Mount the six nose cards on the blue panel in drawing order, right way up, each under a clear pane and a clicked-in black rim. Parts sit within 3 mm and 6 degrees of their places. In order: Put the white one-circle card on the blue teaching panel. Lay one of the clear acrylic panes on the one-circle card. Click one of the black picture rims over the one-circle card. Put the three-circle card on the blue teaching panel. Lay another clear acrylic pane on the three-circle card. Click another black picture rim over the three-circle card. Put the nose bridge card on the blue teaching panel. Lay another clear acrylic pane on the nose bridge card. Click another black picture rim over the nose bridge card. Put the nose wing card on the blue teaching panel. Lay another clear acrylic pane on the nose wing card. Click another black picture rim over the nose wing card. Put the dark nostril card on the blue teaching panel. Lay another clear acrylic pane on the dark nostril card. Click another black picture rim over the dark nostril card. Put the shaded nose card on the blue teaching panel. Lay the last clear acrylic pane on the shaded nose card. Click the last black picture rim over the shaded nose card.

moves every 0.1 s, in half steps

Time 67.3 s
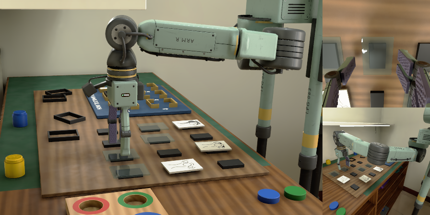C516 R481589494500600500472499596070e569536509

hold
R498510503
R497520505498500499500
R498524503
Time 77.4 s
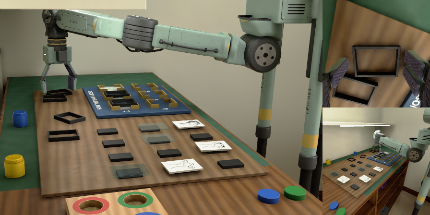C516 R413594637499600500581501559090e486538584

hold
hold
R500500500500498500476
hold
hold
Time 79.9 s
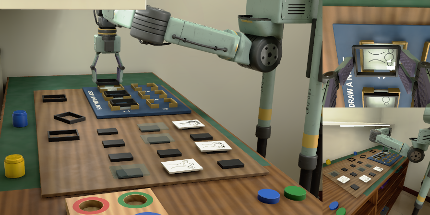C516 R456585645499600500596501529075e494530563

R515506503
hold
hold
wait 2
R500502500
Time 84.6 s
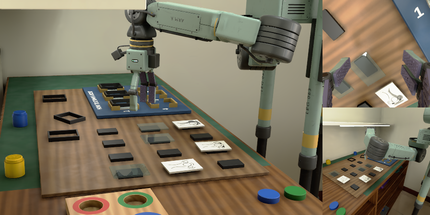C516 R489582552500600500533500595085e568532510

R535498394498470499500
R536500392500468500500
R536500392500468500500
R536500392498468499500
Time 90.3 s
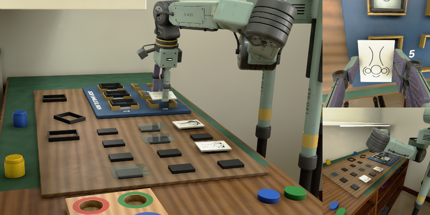C516 R503584595495598517473482595055e561522513

R495510528
hold
hold
hold
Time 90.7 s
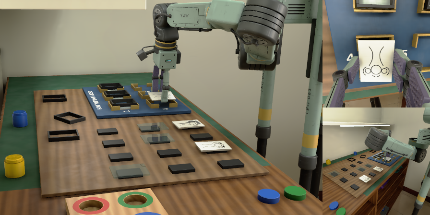C516 R502586599495598518473481594055e558522514

hold
R499504502
R501510503
R501516503
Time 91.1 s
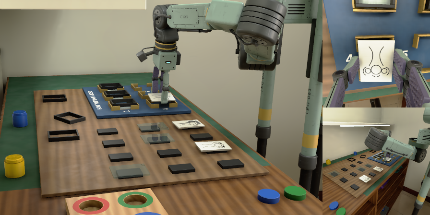C516 R502587599495598518473481594055e558522514

R501520503
R500518500
R500512500
hold
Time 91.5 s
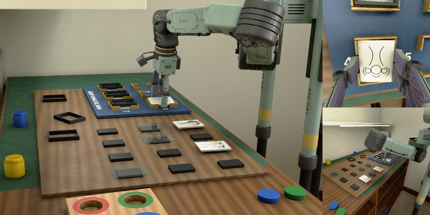C516 R502590599495598518473481594055e557523514

R500502500
hold
hold
R500500500500500500515
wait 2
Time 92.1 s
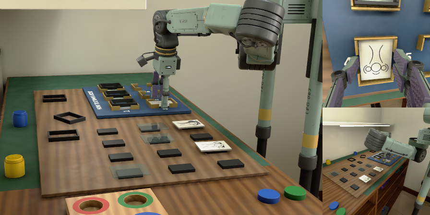C516 R502590599495598518473481594061e557523514

hold
hold
hold
R500490500e501502498
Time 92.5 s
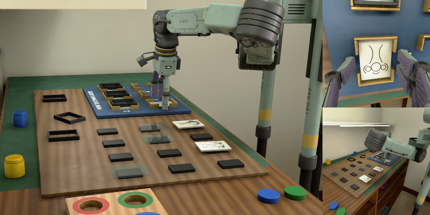C516 R502590599495598518473481594070e557523514

R501474498e504498501
R499466480497500501500e518496498
R494466448494500498500
R491476420492498497500
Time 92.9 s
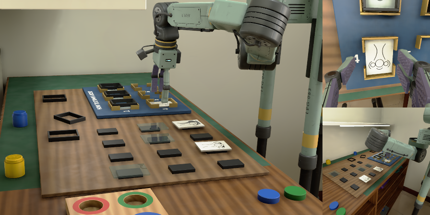C516 R502584594495599516473483595070e561523513

R489490406491498496500
R490498400488500497500
R489500398486500496500
R488500396486500496500
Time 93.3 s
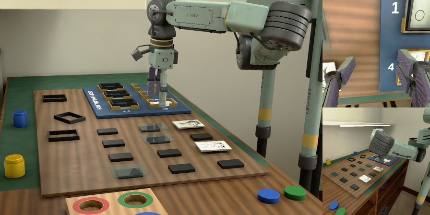C516 R500583574497600509472490596070e572524512

R489502398488500497500
R489508401488498497500
R490520407489498498500
R492528425493500500500
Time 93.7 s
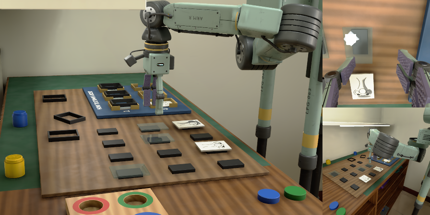C516 R498584553500600502471498596070e579526511

R495530446
R497522469497500501500
hold
hold
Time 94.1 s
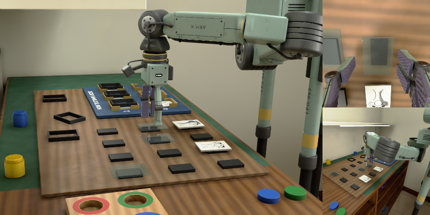C516 R497589545500600500472500596070e581528511

R499500502
hold
hold
R499510502
R499520504500502500500
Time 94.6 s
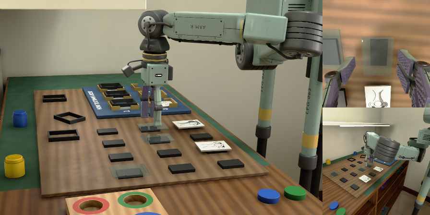C516 R497590546500600500471500596070e581528510

R499524504
R501520503
R500510500
R500504500
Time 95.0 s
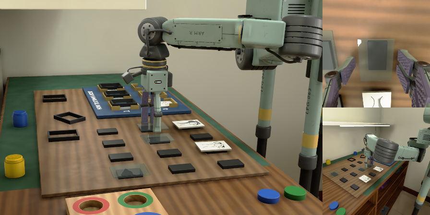C516 R497594546500600500472500596070e580530510

hold
hold
R500500500500500500481
hold
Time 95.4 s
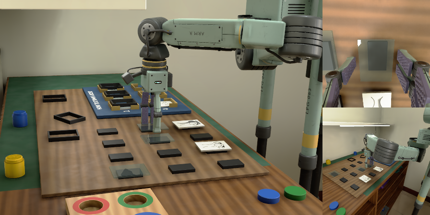C516 R497594546500600500472500596066e580530510

hold
hold
hold
hold
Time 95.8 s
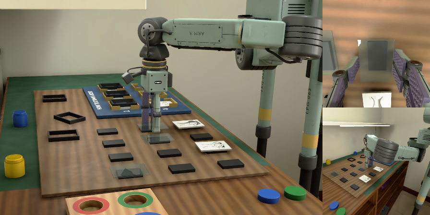C516 R497594546500600500472500596055e580530510

R500496500501500498495
R500482500
R499464504
R503452524
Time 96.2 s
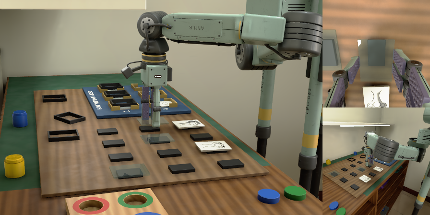C516 R497589547500600500472500596055e580528510

R505448549504500501500
R508466575509500501500
R511486594511500502500e473498501
R512500604511500502500
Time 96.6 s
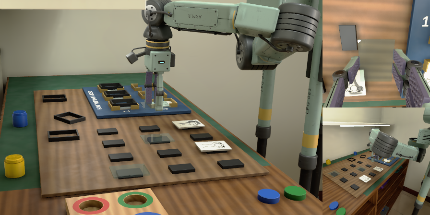C516 R499583564499600505472494596055e576525511

R510500603511500502500
R512500604512500503500
R511500602512500503500
R512506597511500502500
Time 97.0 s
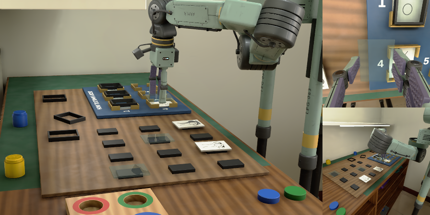C516 R501583585497599512473487595055e567523512

R511510592509500501500
R509516573
R506516548504500501500
R502512523
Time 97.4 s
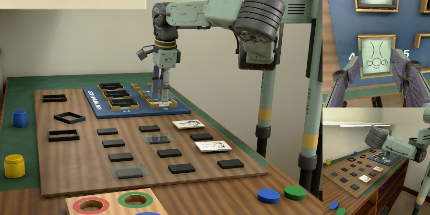C516 R503586599496599516472484595055e557520515

hold
R500500500
hold
R500502500
R500508500
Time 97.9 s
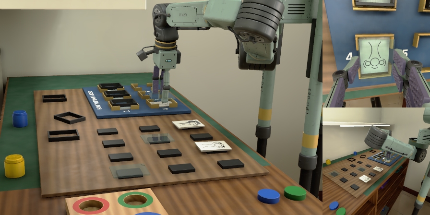C516 R503586599496599516473483595055e556520515

R500516500
R500518500
R499516502501500503500
R498510499
